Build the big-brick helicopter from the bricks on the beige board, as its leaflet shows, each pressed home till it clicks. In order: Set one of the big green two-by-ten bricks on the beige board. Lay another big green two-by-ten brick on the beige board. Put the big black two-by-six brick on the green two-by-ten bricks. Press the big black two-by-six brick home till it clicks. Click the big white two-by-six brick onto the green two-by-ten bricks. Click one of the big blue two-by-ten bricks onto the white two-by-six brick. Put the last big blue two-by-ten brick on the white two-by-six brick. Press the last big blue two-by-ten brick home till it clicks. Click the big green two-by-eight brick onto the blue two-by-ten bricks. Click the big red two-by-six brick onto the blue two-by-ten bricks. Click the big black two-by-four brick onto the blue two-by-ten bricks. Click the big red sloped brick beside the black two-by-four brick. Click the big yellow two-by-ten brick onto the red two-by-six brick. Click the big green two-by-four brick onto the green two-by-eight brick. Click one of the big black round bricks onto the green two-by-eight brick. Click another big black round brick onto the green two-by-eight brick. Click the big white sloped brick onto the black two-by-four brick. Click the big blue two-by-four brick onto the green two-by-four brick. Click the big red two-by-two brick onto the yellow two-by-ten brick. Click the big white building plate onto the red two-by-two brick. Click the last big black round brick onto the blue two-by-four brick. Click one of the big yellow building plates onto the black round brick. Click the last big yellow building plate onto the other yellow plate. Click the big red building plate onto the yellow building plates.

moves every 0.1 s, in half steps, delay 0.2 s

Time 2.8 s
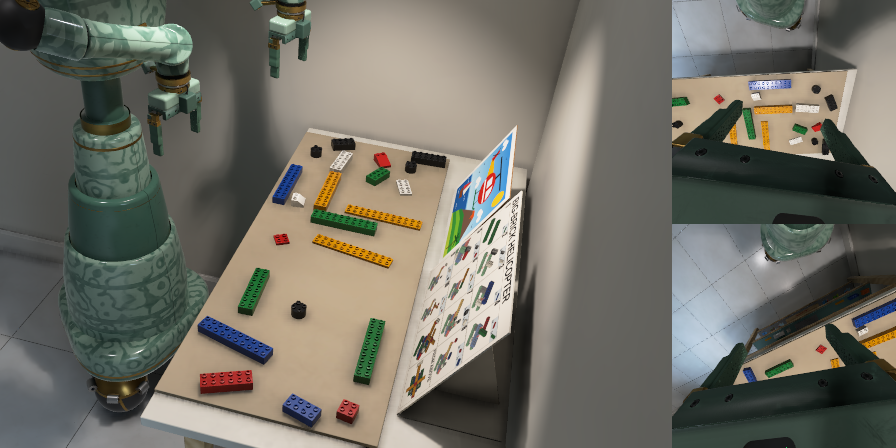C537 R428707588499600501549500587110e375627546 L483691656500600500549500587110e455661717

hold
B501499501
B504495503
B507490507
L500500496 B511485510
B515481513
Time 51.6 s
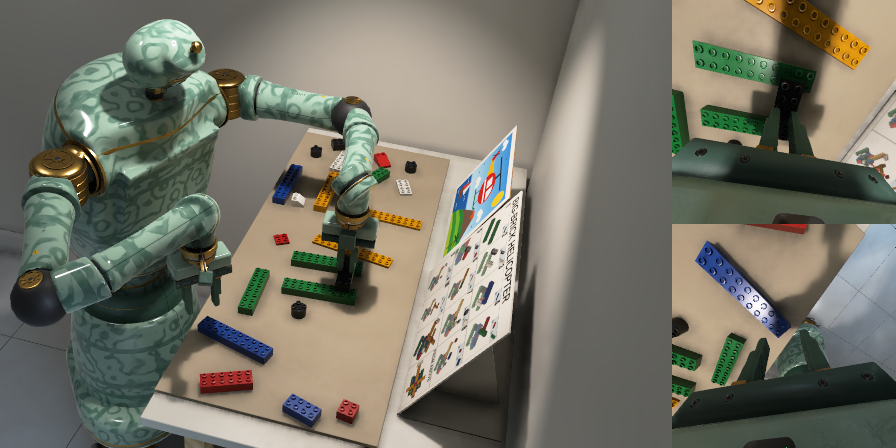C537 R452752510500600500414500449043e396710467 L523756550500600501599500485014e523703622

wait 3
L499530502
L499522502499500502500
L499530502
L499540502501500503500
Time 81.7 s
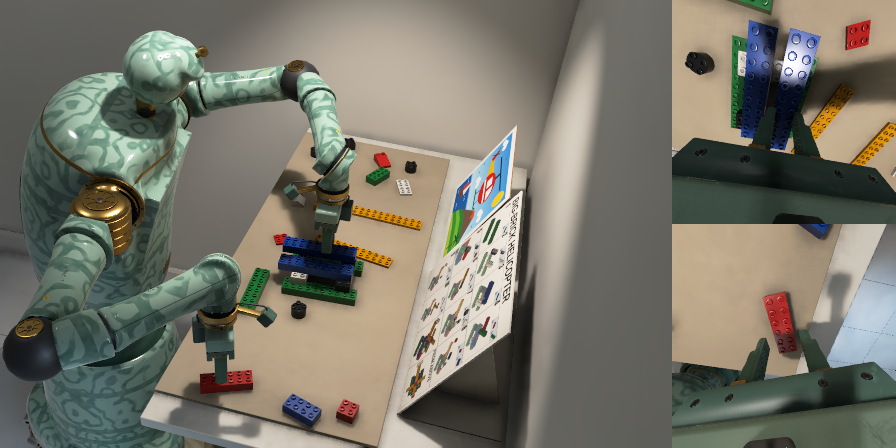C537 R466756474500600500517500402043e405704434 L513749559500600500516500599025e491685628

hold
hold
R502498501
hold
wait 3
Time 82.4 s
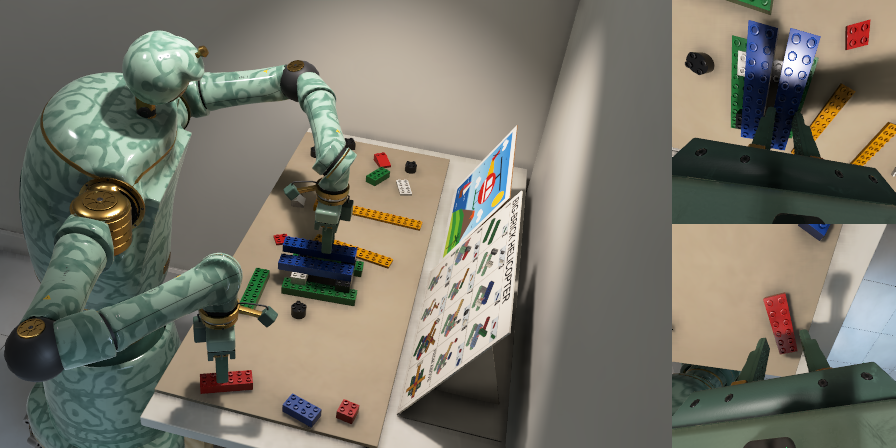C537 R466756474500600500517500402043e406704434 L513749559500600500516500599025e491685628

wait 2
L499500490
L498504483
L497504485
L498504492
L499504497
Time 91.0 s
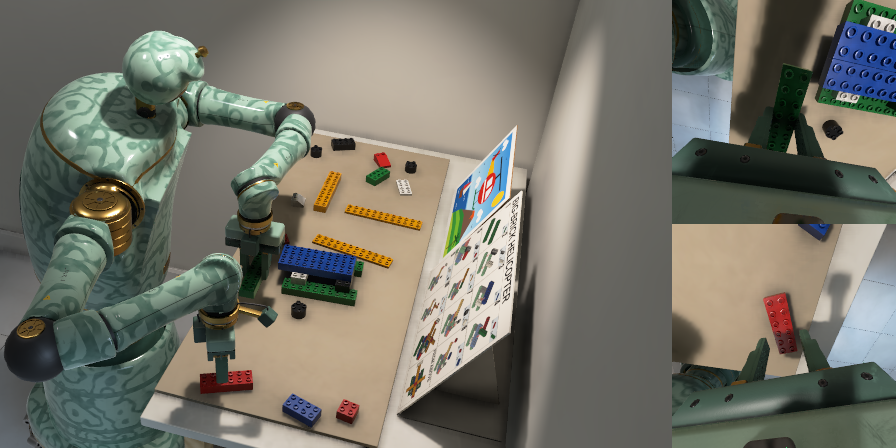C537 R466756474500600500517500402043e406704434 L477749539501600500598499481031e490698611

L586492547502496501500
L586500547
L577500542
L554506530501498498500e505520528
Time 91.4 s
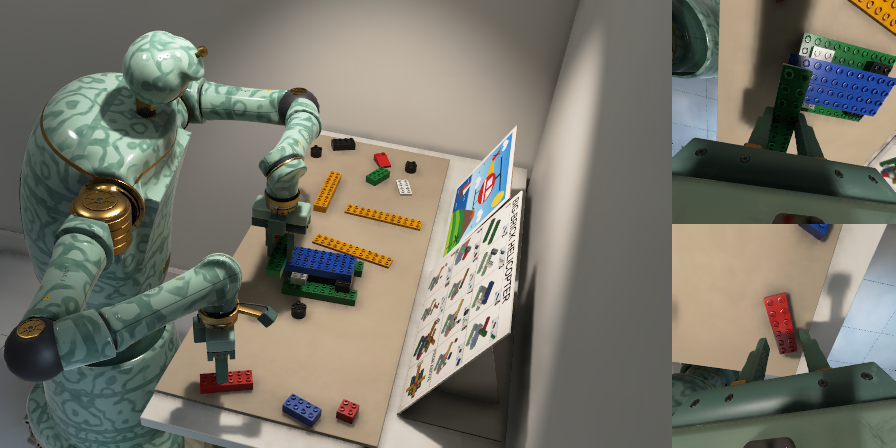C537 R466756475500600500517500402043e406704434 L493745547500600500599500483031e493698620

L533512518
L516510509
hold
hold
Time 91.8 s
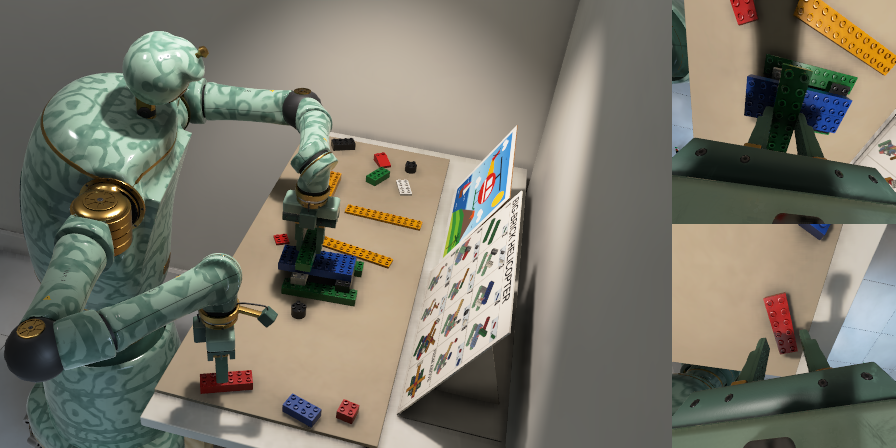C537 R466756475500600500517500402043e406704434 L504747553500600500599500484031e493701624

hold
hold
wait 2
L497506501
L497514501498500499500
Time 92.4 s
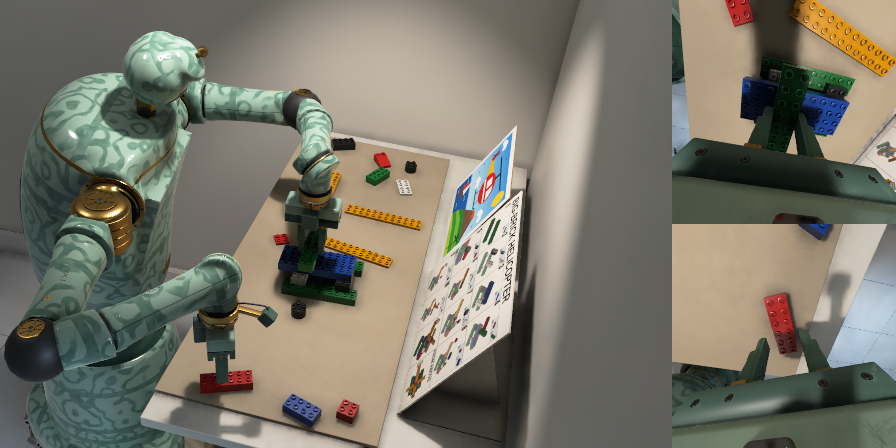C537 R466756475500600500517500402043e406704434 L504747553500600500599500484031e493701624

L499514502
L499510502
hold
L500504500
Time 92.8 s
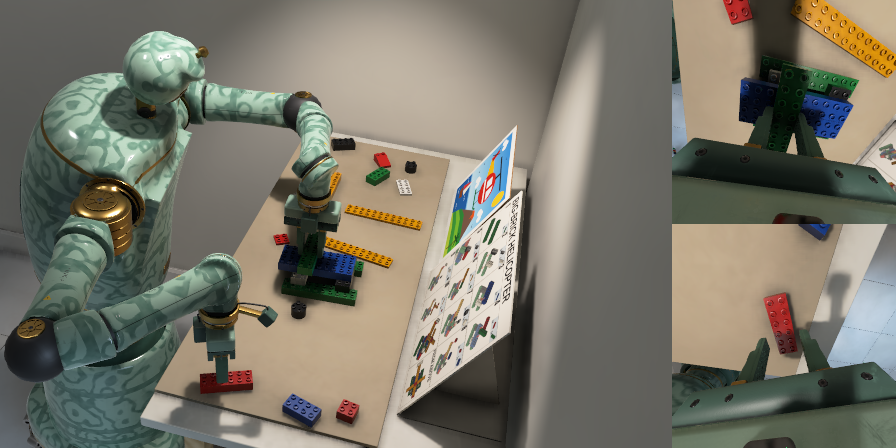C537 R466756475500600500517500402043e406704434 L504750554501600500599499484031e494703625

L500508500
L500514500
L500522500501500503500
L500528500
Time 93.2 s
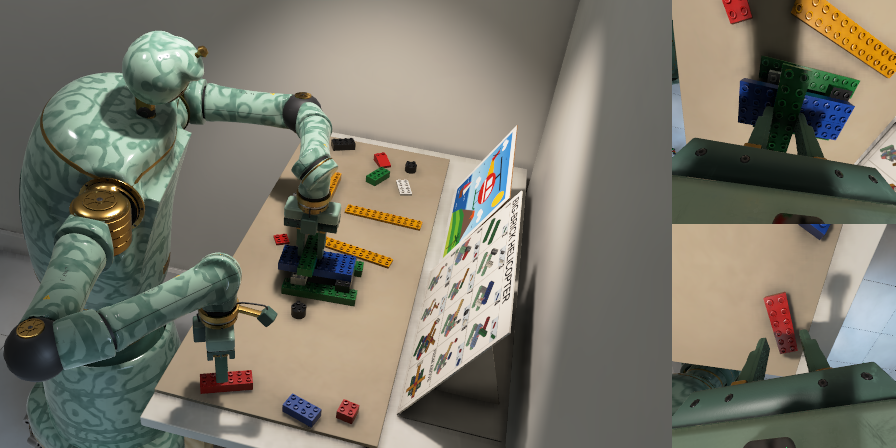C537 R466756475500600500517500402043e406704434 L504750554501600500599499484031e494704625

hold
hold
hold
R500510500 L500512500
R499522502 L500504500500500500500
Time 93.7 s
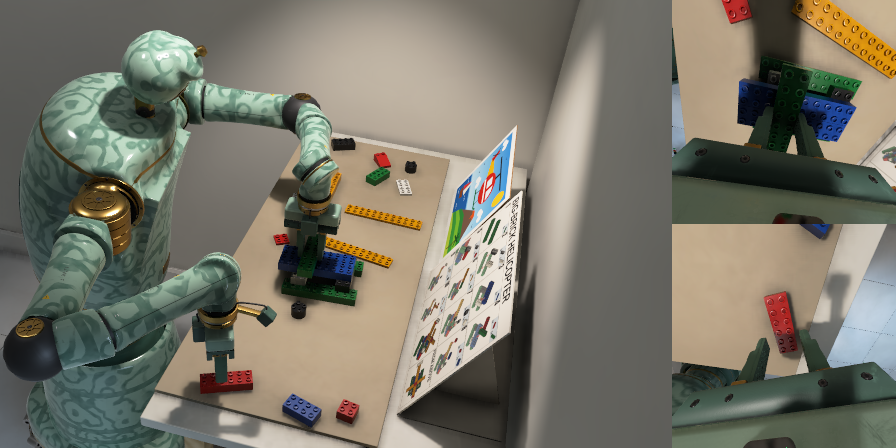C537 R466756475500600500517500402043e406704434 L504751554500600500599500484031e494704624

R499532502 L500502500
R499536502
R500530500
R500520500
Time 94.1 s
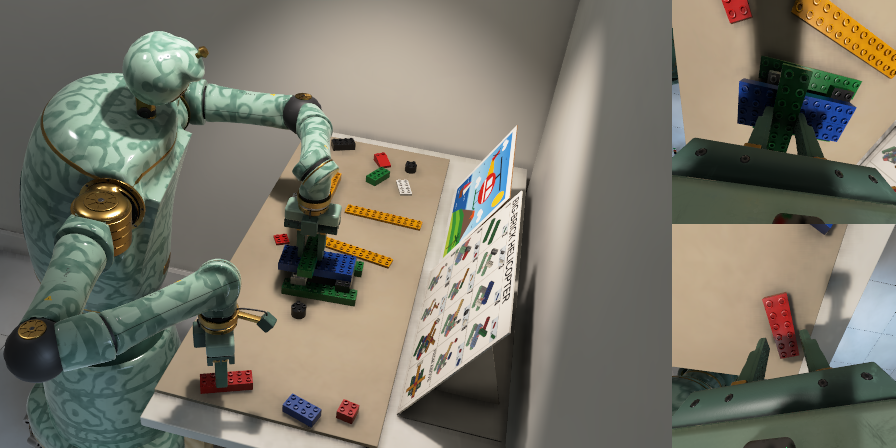C537 R465761475500600500517500402043e406705434 L504751553500600500599500484031e494704625

hold
R500502500
hold
R500500500500500500460 L498502499500500500510
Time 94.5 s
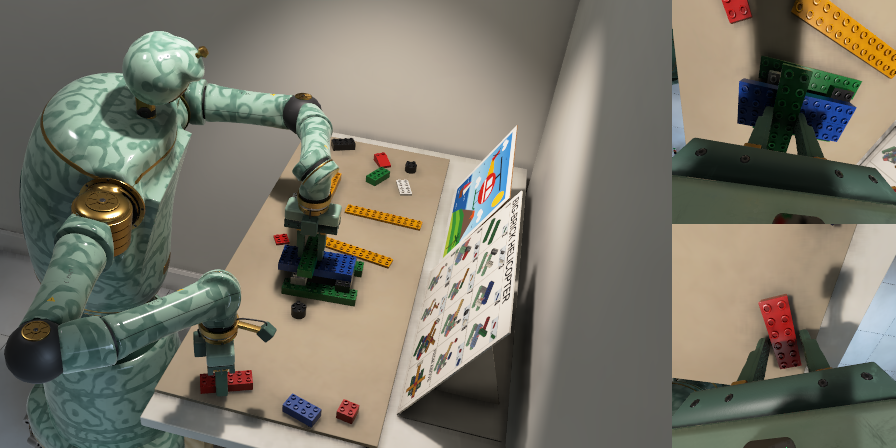C537 R466765475500600500517500402043e406705434 L504751553500600500599500484031e494704625

R500498500500500500460
R497498501500500500468
R497498501 L499498502
hold
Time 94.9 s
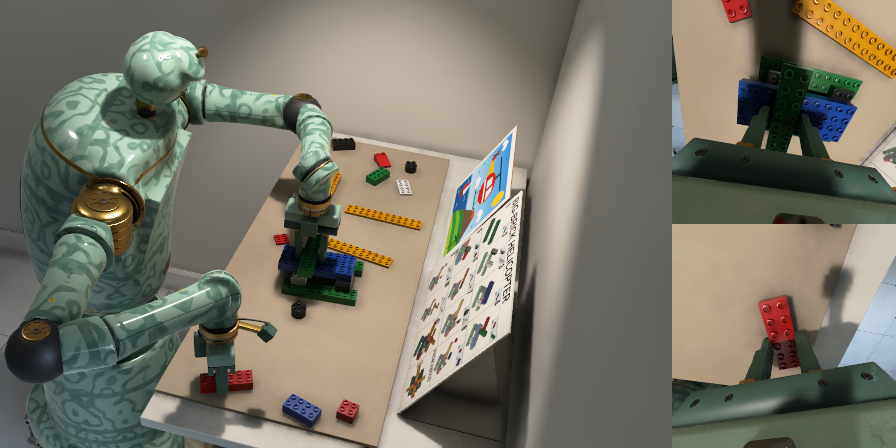C537 R466765475500600500517500402030e406705434 L504751553500600500599500484041e494704624

R500500500
hold
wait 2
R501486503 L500488500
R504472509500502500500 L499476502
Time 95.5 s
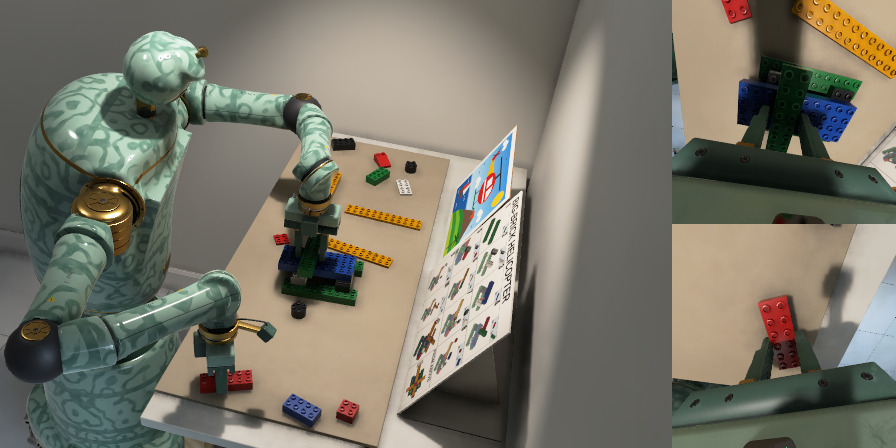C537 R466765475500600500517500402030e406705434 L504751554500600500599500484041e494704625

R516454525500504500500 L498466504
R531438544498506499500 L500462513500500500534
R545430563500508500500 L506470540500496500500
R557430579500510500500e624486522 L509480567500494500500
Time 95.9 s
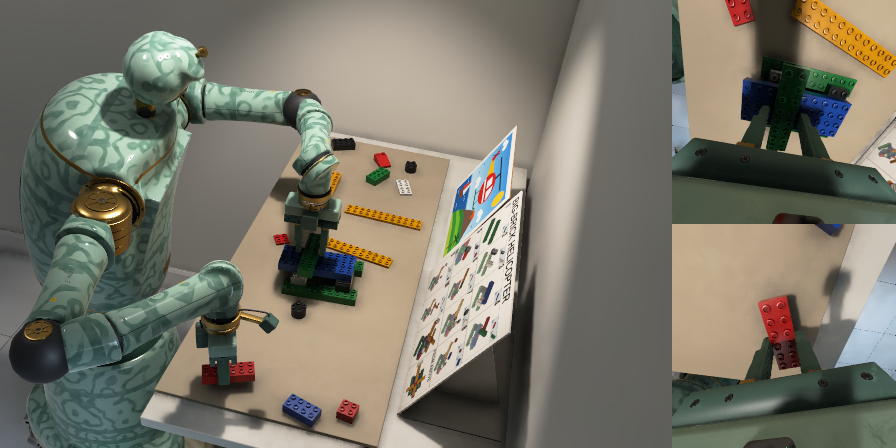C537 R468758479500600500515500401030e414705434 L504745554500600500599500484041e493699626

R563438589499510502500e634480534 L512490595500492500500e499500589
R564450592500510500500e627480547 L515496615500492500500e493508608
R564470592501512498500 L516502625502492501500e483508614
R563486589501512498500 L516500625502490501500e474506611
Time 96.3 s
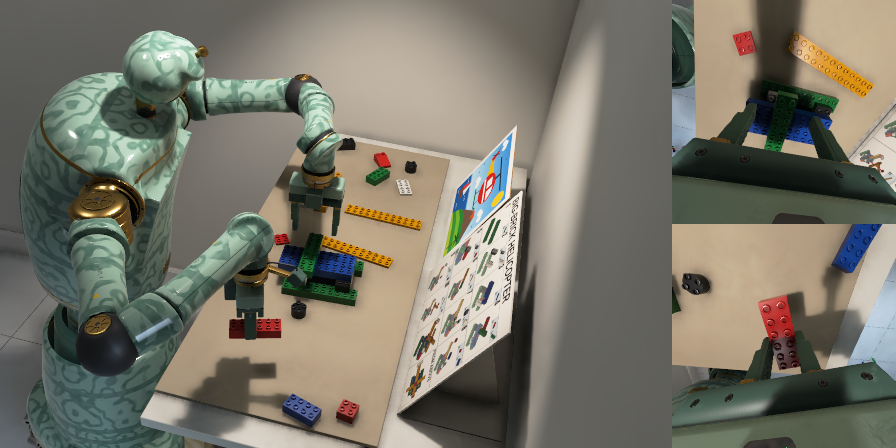C537 R481744496500600499508499400030e441701442 L506742571501600499599499489075e493698645

R563494589501510498500 L514500624501490503500
R565498590501510498500 L514500624502490501500
R565500590501512498500 L516500625502490501500
R564500587501512498500 L516498625502490501500
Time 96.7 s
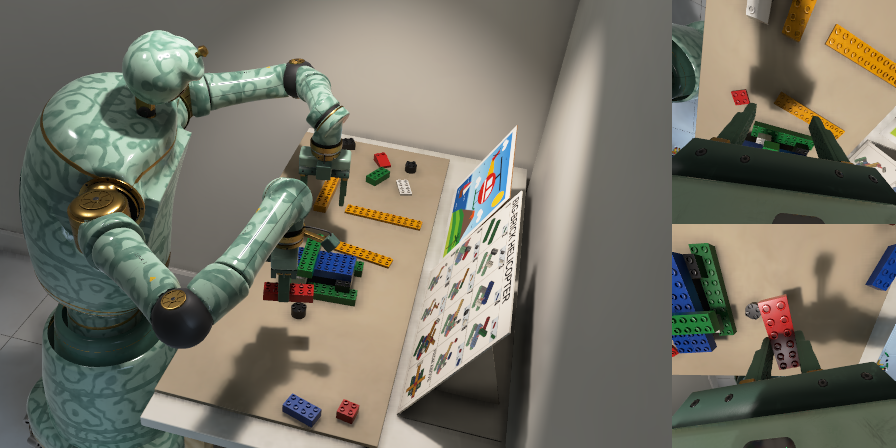C537 R495741516499600499500499400030e463700457 L509742598500600499600500496075e485700669

R564500587501510498500 L516500625502490501500
R564500587501510498500 L516500625500490500500
R560502583502510496500 L516500625500490500500e439514565
R552504572502510496500 L515498622502492501500e443516555
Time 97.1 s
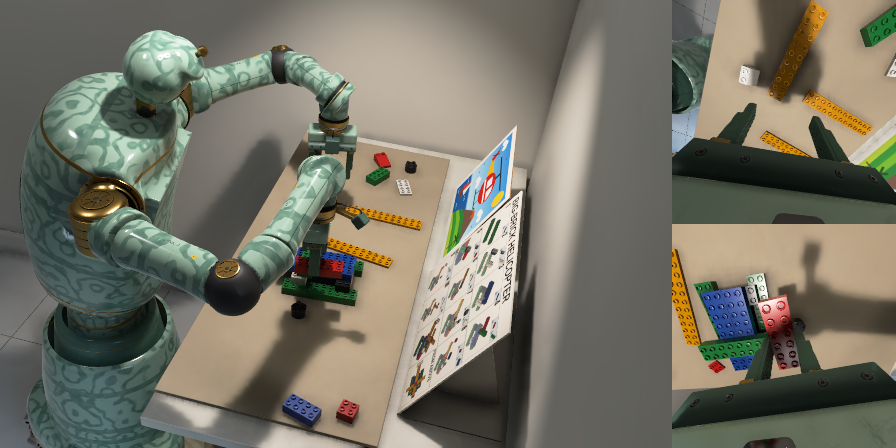C537 R509741536499600499491499400030e477698477 L513742625500600499600500504075e472701687

R538516548501506498500 L515498622502492501500
R523528529501504498500 L517500623503490499500
R512532511 L515500622503490499500
R504526502 L515502622502490501500
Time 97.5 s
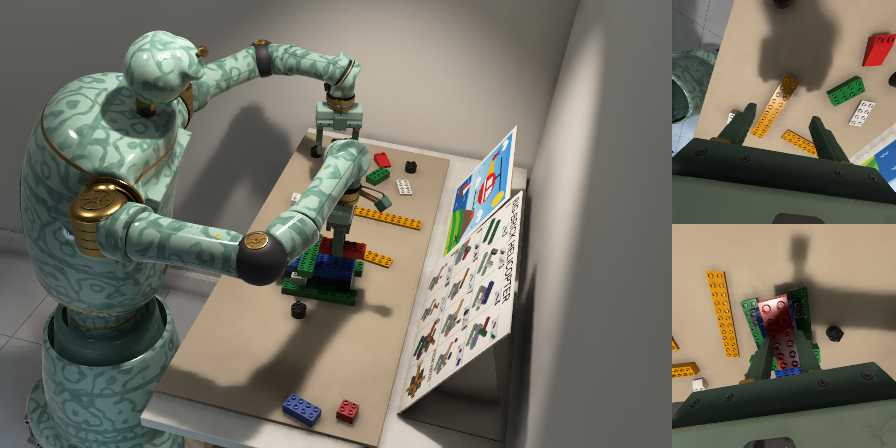C537 R519743550499600500485500401030e483700489 L516742653500600499599500511075e460704698

L517516623500490500500
R498504499 L516530621501490498500
L512542602503492499500
L510548578503494499500
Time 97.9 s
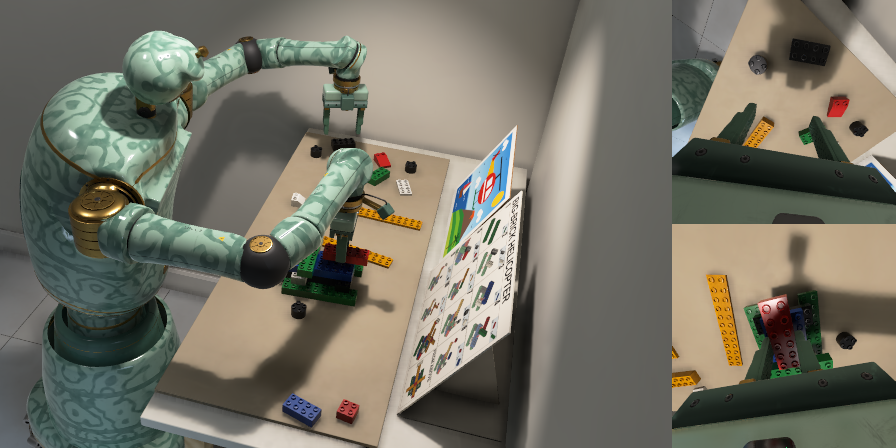C537 R520747551500600500484500401030e483703489 L520744680500600499598501518075e452706702

R501498498 L506542547
L505530521501498498500
R498498499 L502516505
hold
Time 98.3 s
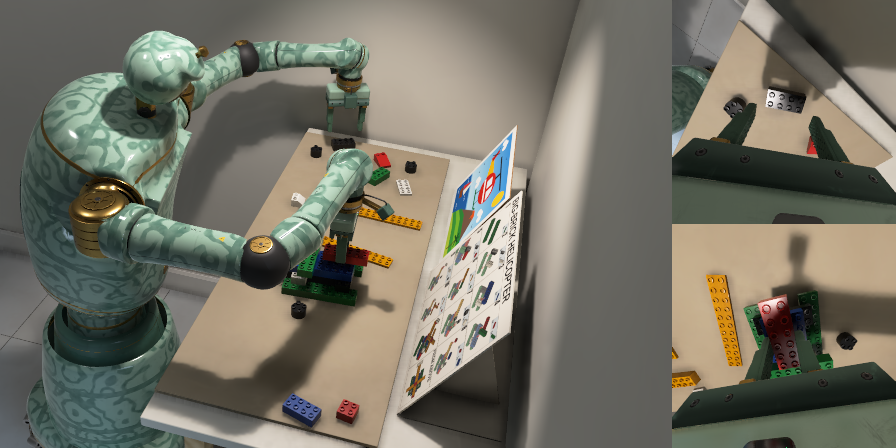C537 R520748551500600500484500401030e483702490 L521754695500600500598501522075e451709703

hold
hold
hold
hold
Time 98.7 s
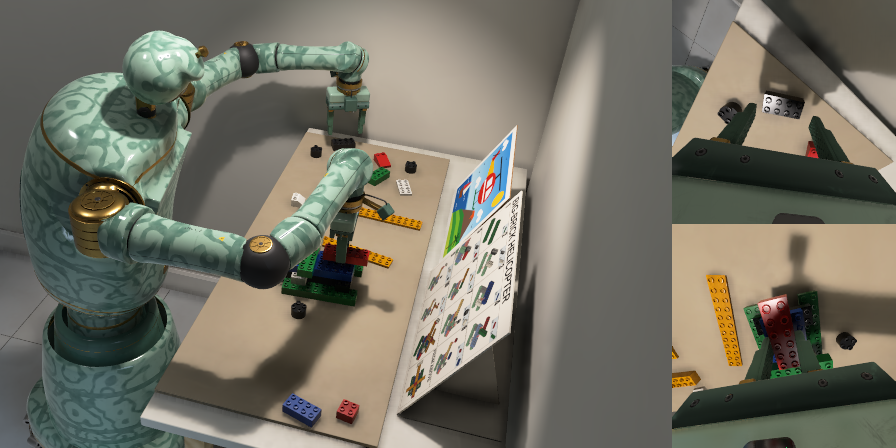C537 R520748551500600500484500401030e483702489 L522755695500600500598500522075e450709703

R498500499
L498498499
hold
R498498499
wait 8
R490502501
R483504502
R486506501
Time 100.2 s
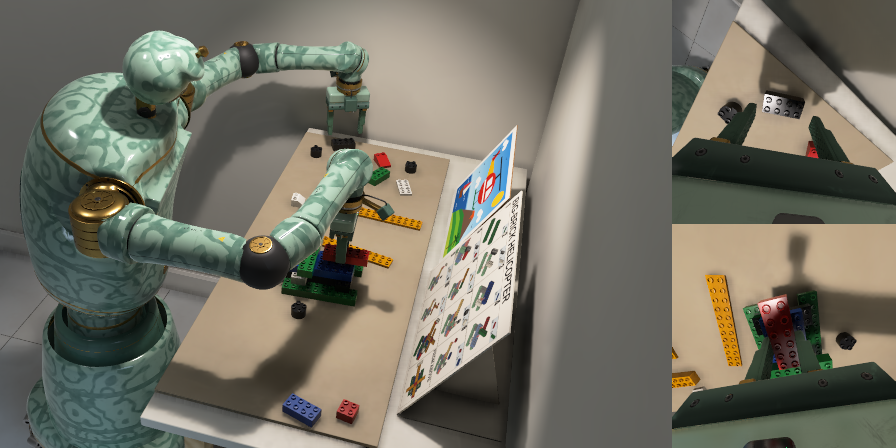C537 R519748551500600500484500401030e483703489 L522755695500600500598500522075e450709703

R490506501500502500500
R495504502
R497502501
R498504499
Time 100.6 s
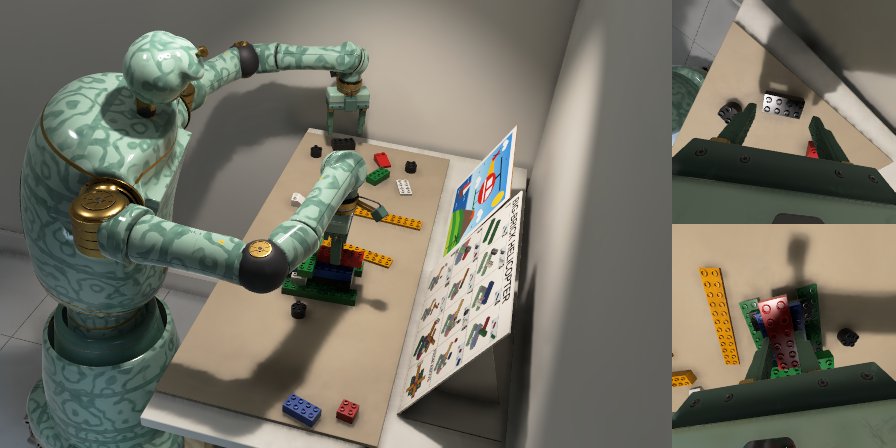C537 R517749551500600500483500401030e483704488 L522755695500600500598500522075e450709703

R498506499
R498504499
R498504499
R500508500
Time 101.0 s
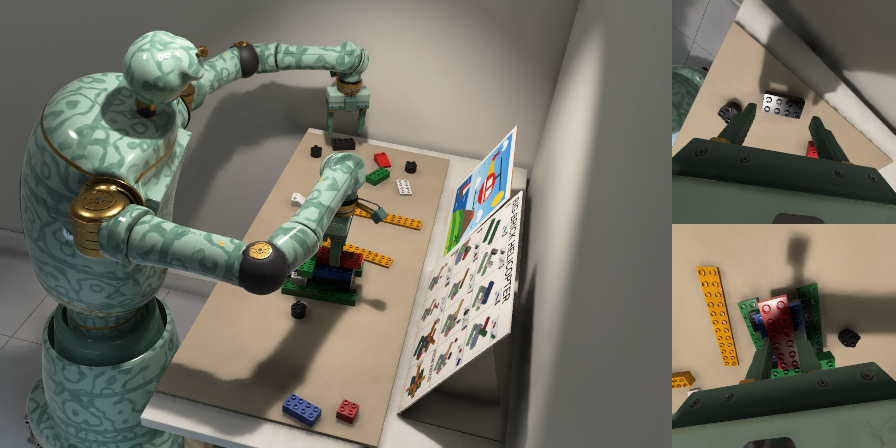C537 R517751551500600500484500401030e483705488 L522755695500600500598500522075e450709703

R500516500 L498500499
R498524499
R498532499499500502500
R498532499
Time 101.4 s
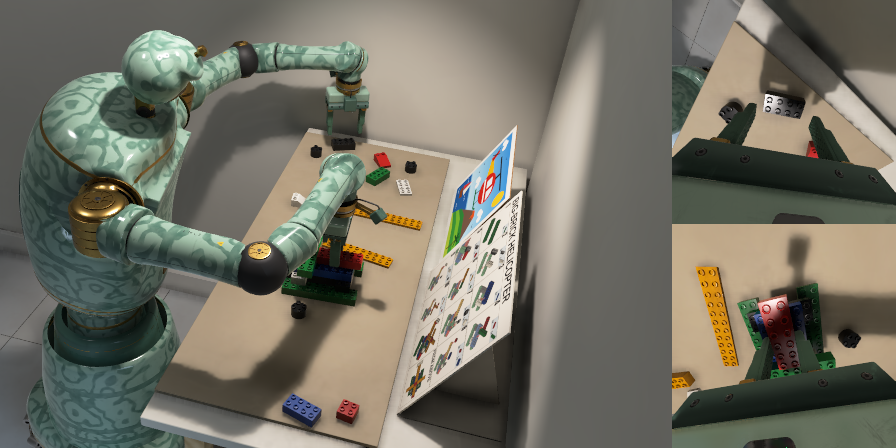C537 R517751551501600500484500401030e482705488 L521755695500600500598500522075e450709703

hold
hold
R498516499499500502500 L500510500500498500500
R498504499500500500500 L500522500
R500502500 L501534498
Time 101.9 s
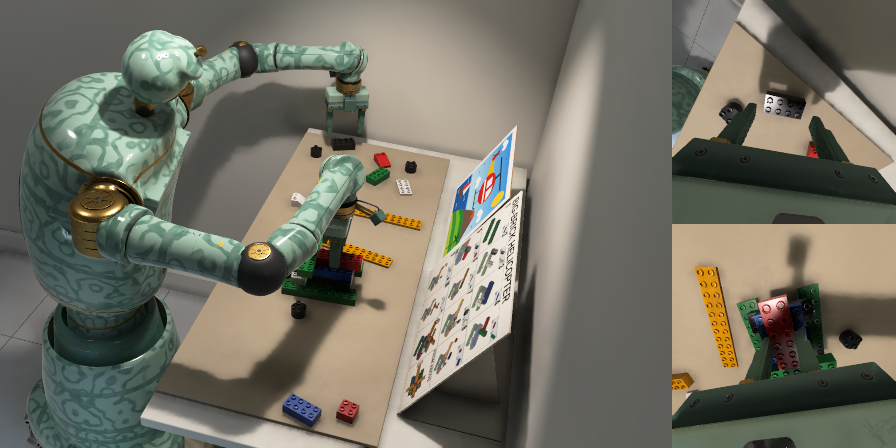C537 R517752551501600500484500401030e483705488 L521755695500600500597500522075e450710703

L498540499
L498532499
L500520500
L500510500
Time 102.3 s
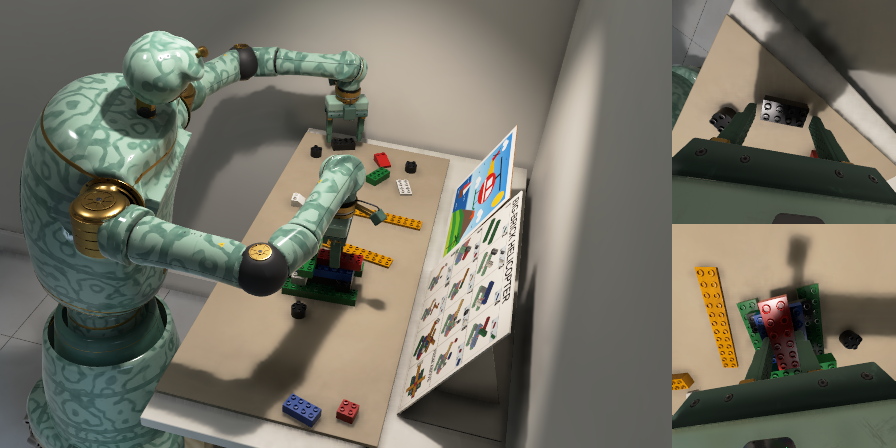C537 R517752551501600500484500401030e483705488 L521763695500600500597500523075e449712704

hold
hold
R498502499500500500510 L498498499500500500460
L498498499500500500460
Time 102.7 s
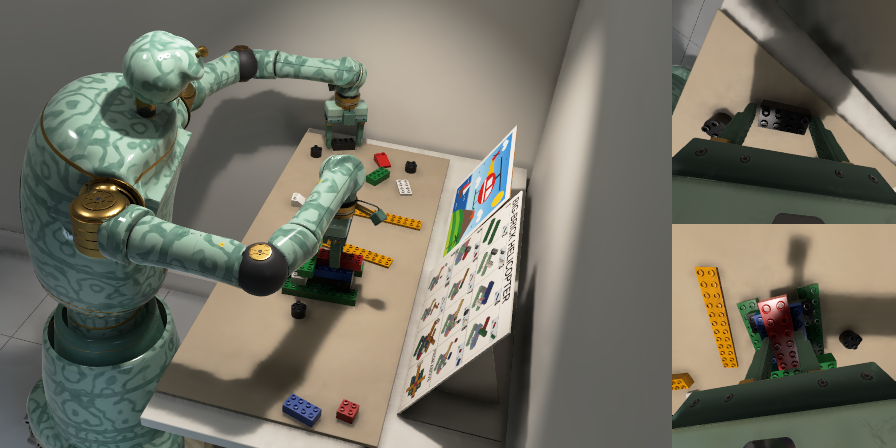C537 R517752551501600500484500401030e483705488 L521765695500600500597500523075e449712704

L500500500500500500460
hold
hold
L498498499
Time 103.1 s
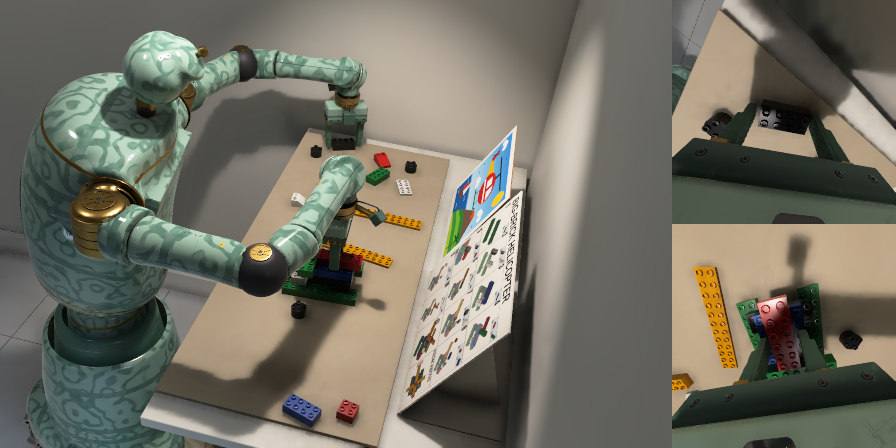C537 R517752551501600500484500401040e483706488 L521765695500600500597500523075e449712704

L498498499500500500490
L498498499500500500490
L500498500500500500490
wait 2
L498500499
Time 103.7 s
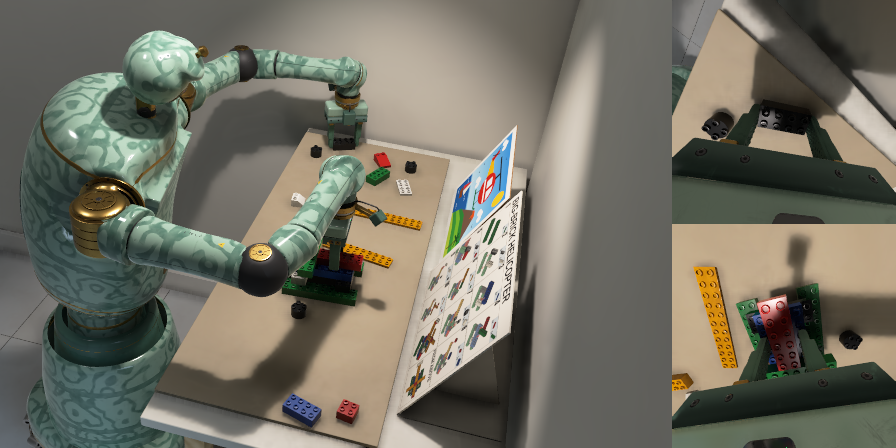C537 R517752551501600500484500401040e482706488 L521765695500600500597500523063e450712703

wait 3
R497492501 L497486501
R497486501 L498470499
R498476499 L495452484500506500500
R499468497500498500500 L492438464500514500500
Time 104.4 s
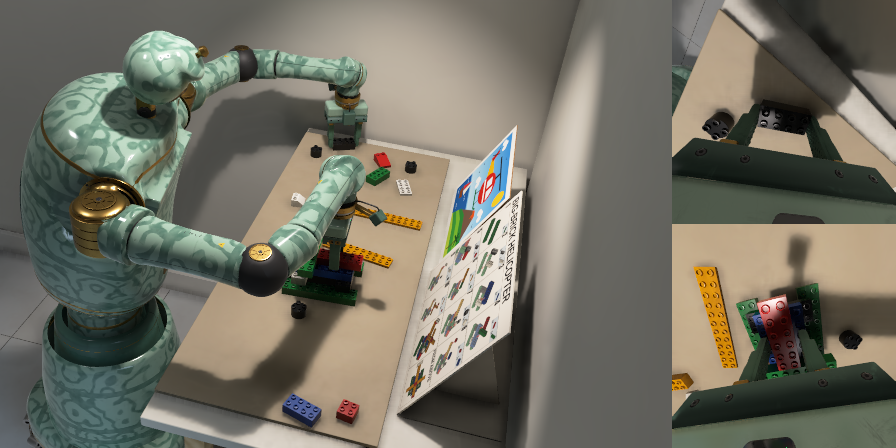C537 R517751551501600500484500401040e483705488 L521763695500600500597500523063e449712704

R494462485500492500500 L484430434502526501500
R485464469500482500503 L477428405500538500500
R474476438500464500500 L475434386499546502500
R466490413499450502500e462492420 L475448379499548502500
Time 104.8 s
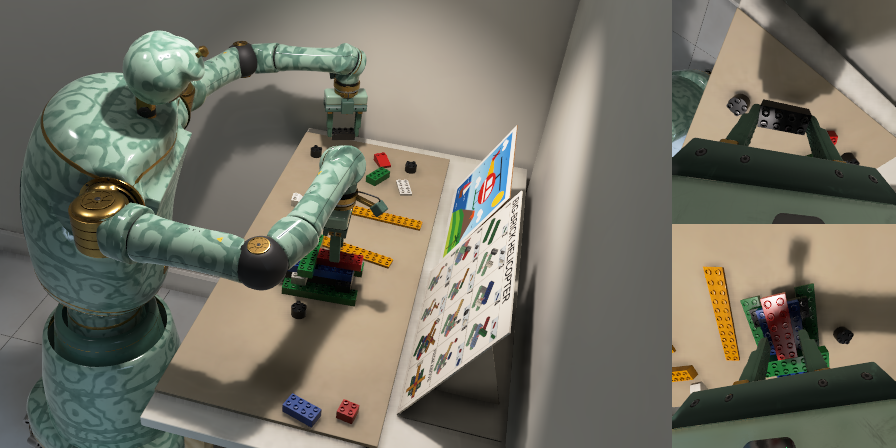C537 R516744549501600500488500401041e481699485 L519750684501600501600499508063e451708703

R460508398499440502500e447502405 L472468375501550503500
R456522392497434501500e436506404 L471484377499550502500
R455534386497432501500 L471494377499550502500
R454542388499434502500 L472500375499550502500
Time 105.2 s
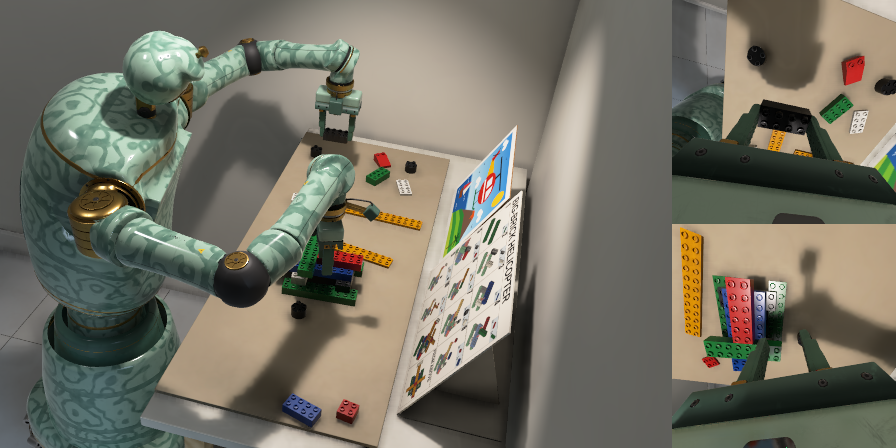C537 R509743529501600500528500404043e470699465 L514740658500600501596500472063e459705698

R457542395499438502500 L472500375499550502500
R460536405499444502500 L471500377498550499500
R471526432499458502500 L471498377498550499500
R482516458499474502500 L471500377499550502500
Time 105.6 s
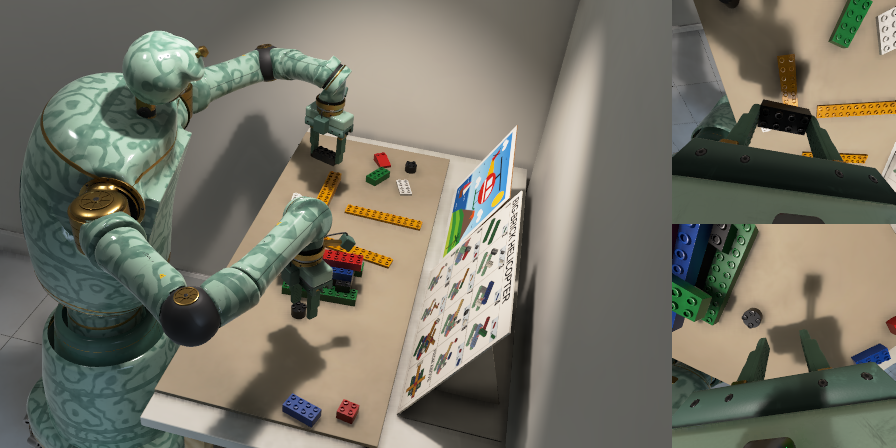C537 R499752506501600500570500428043e452702448 L508740631500600501578501438063e473705687

R493508480 L473500378499550502500
L473500378497550501500
R498500499498500499500 L473498378498550499500
L473500378498548499500e541512388
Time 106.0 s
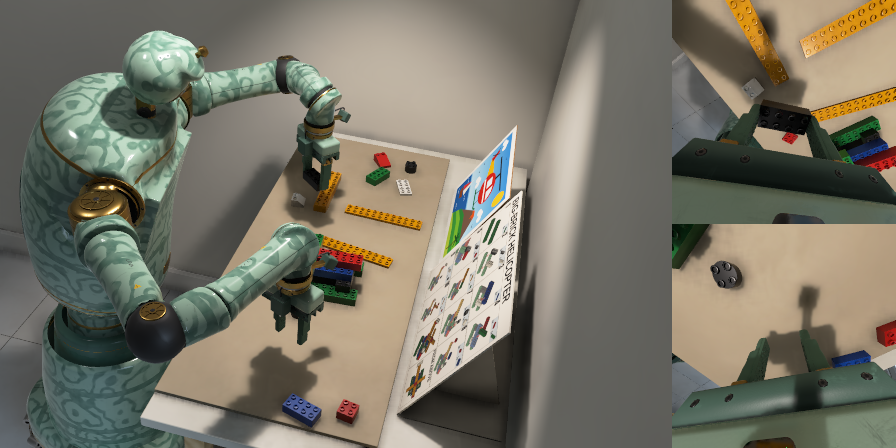C537 R496756498500600500581500441043e447702445 L502740604500600501549501413063e486704668

L473500378498548499500e531510385
R499498502 L473500378498550499500e521500386
L475500384498548499500
L478504394497542501500
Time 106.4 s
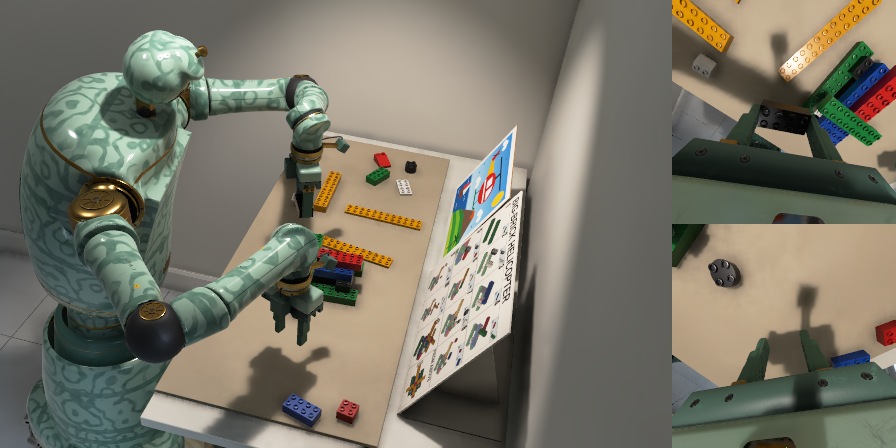C537 R496756497500600500581500441043e447702445 L497740577500600501514501401063e493705642

L483516422497530501500
L489526453498518499500
L495528479498510499500
L498524495
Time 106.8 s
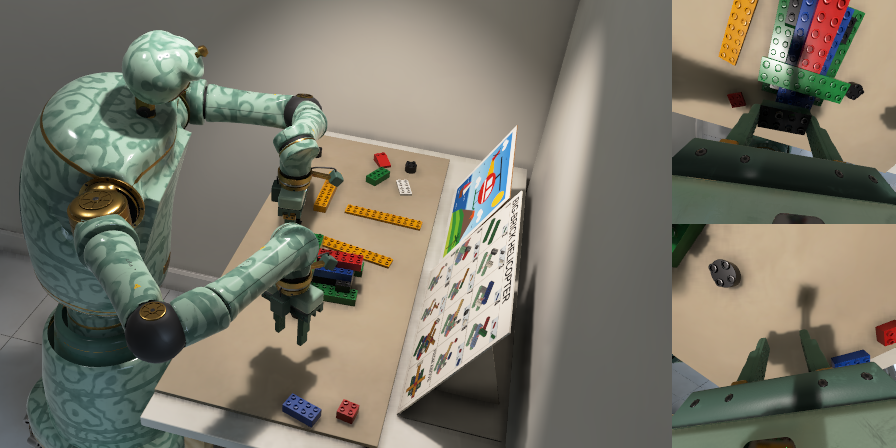C537 R496756497500600500581500441043e447702445 L492743557499600501486501401063e493708625

L500514500498500499500
hold
hold
hold
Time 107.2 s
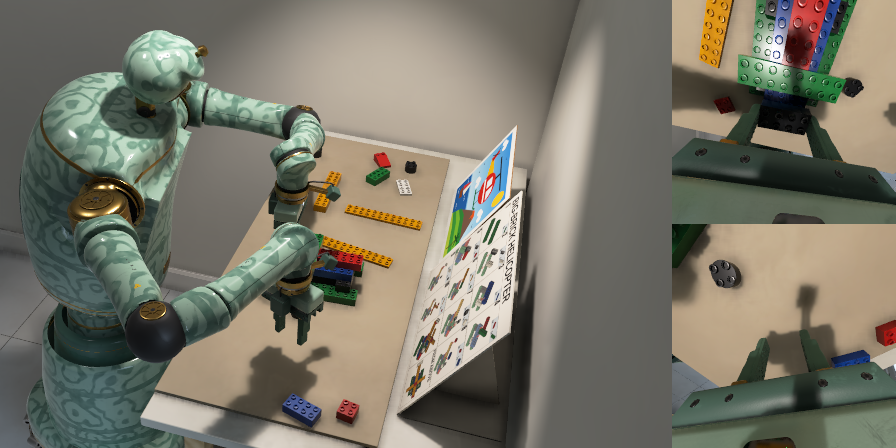C537 R496755498500600500581500441043e447702445 L492747555500600500483500401063e493712625

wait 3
L502500501
hold
L499498502
hold
hold
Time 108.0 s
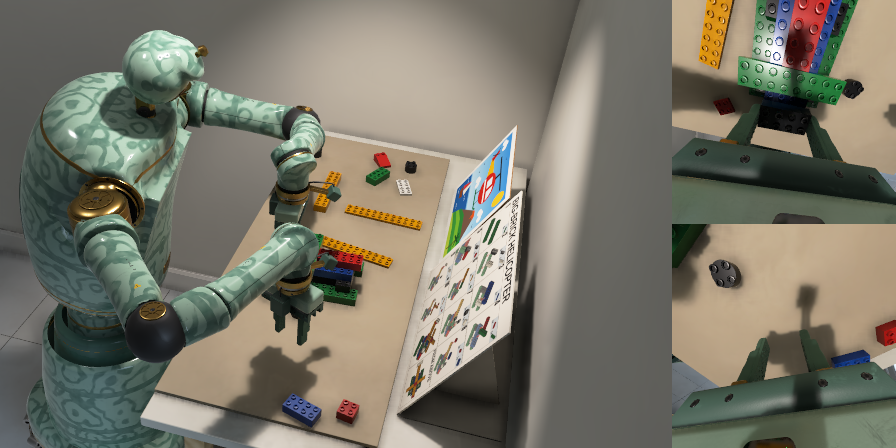C537 R496755498500600500581500441043e447702445 L493747555500600500483500401063e493712625

hold
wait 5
L508502498
L517506498500498500500
L514506499
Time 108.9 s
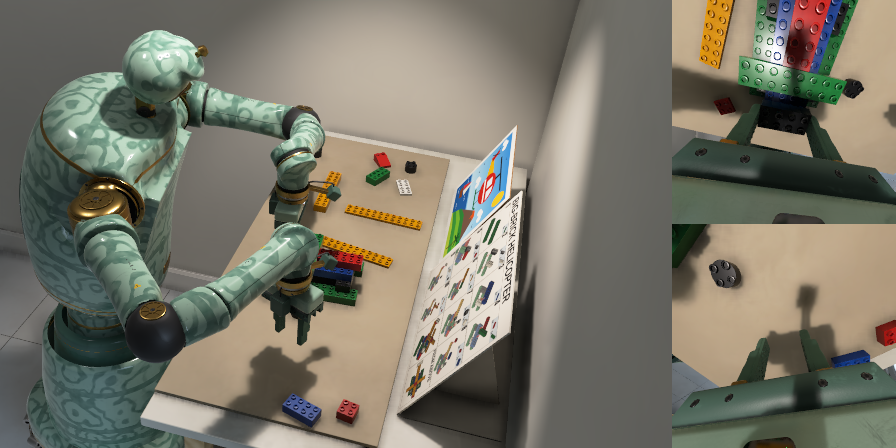C537 R496755498500600500581500441043e447702445 L493747555500600500483500401063e493712625

L507506499
L503504499
L501504498
L500504500
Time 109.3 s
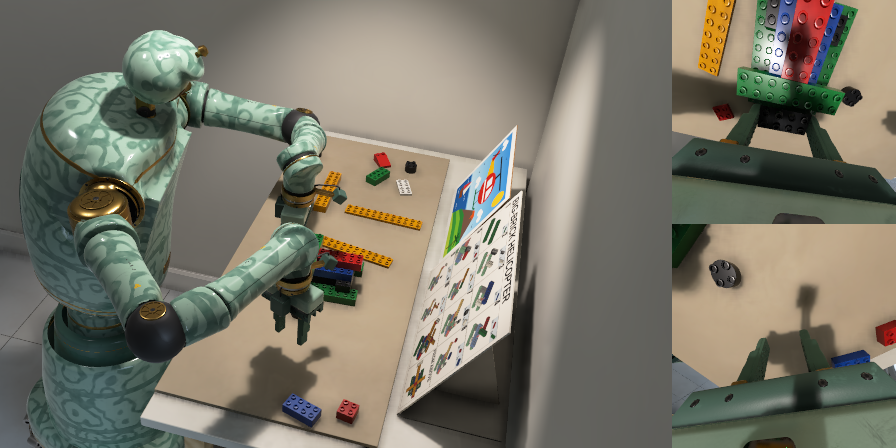C537 R496755498500600500581500441043e447702445 L496749555500600500484500401063e493714624

L499506502
hold
L498504499
L498508499
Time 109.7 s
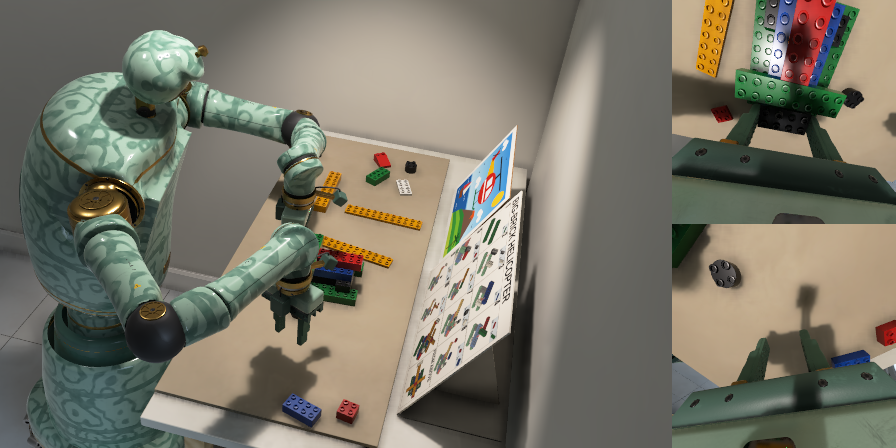C537 R496755498500600500581500441043e447702445 L496750555500600500484500401063e493715624

L499514502502500501500
L499520502e497524496
L499526502e497528496
L499526502
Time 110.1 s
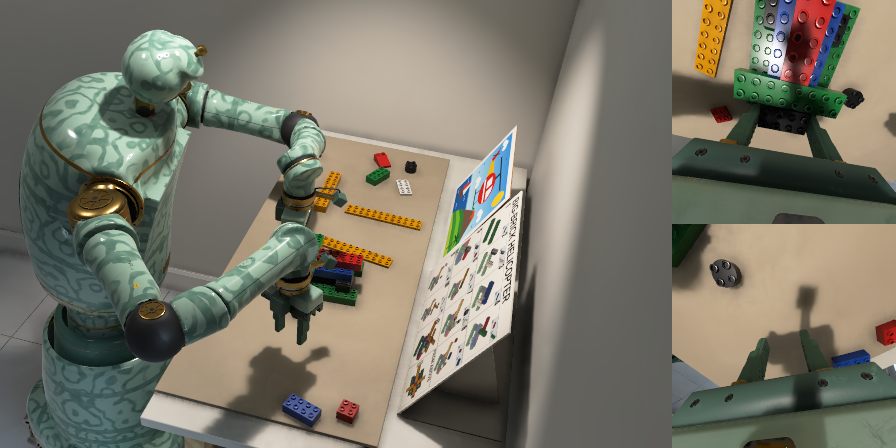C537 R496755498500600500581500441043e447702445 L496751555500600500484500401063e493716624

hold
hold
L499512502
L499504502500500500510
L499502502
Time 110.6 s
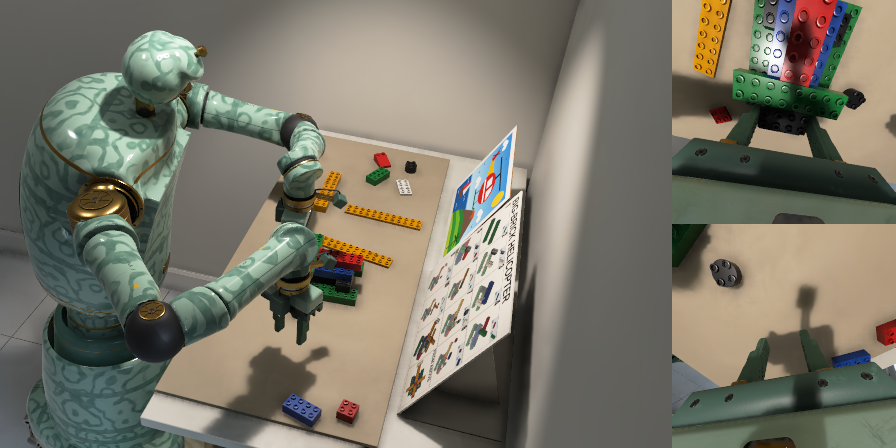C537 R496756498500600500581500441043e447702445 L496751555500600500484500401063e493717624

L498496499
hold
hold
L499500502
